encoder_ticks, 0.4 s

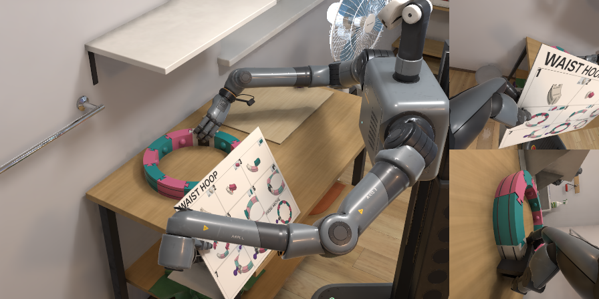R joints 6 57 -5 97 88 -52 -92, 602 -390 45, 62 -9 -78, 17 99 2, 65, tips 15 6 123, 27 87 124, 6 88 125, -16 81 121. L joints 45 48 -15 60 97 -104 13, 581 301 148, -67 -55 -50, -74 44 51, 0, tips 17 -39 124, 24 -52 126, 6 -53 124, -13 -54 121. Torso joints 613. Camera 510 1409 1205, 1 -82 -57, -100 0 -2
2117,2698,1990,3153,3054,1460,999,65,15,6,123,27,87,124,6,88,125,-16,81,121,2563,2592,1879,2734,3150,866,2198,0,17,-39,124,24,-52,126,6,-53,124,-13,-54,121,613

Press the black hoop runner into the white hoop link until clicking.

2117,2698,1989,3153,3054,1461,999,81,16,-3,123,28,95,124,6,96,125,-17,95,121,2563,2592,1879,2735,3150,866,2200,0,24,-71,108,22,-32,116,6,-45,120,-14,-51,120,613
